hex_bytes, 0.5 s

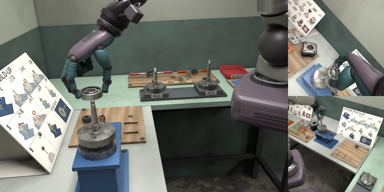R -130 221 563, -1 100 1, -95 0 -32, 46, tips 15 16 124, 24 77 125, 6 77 125, -10 43 56, -22 42 50. Base. Camera 491, -1 40 92, 100 4 0

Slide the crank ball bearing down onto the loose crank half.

8037FE9E57F881B81CADC800800800800800800800800800800800800800800800800800800
